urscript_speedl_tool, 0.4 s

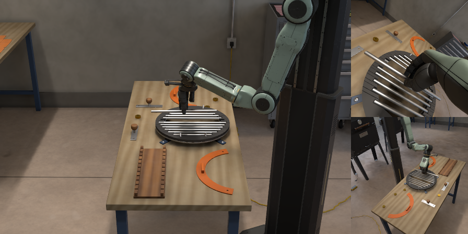R 35 1018 2082, -1 100 -5, 0 5 100, 6, tips 20 43 148, 31 68 150, 9 69 150, -13 51 67. Base. Camera 1140, 0 45 89, 100 0 0

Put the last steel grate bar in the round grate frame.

speedl(in_tool([-0.091, 0.138, 0.091, -0.10, 0.00, 0.01]), a=5)
rq_move(255)
set_thumb([0.000, 0.000, 0.000])
set_index([0.000, 0.000, 0.000])
set_middle([0.000, 0.000, 0.000])
set_ring([0.000, 0.000, 0.000])
set_base([0.000, 0.000, 0.000])
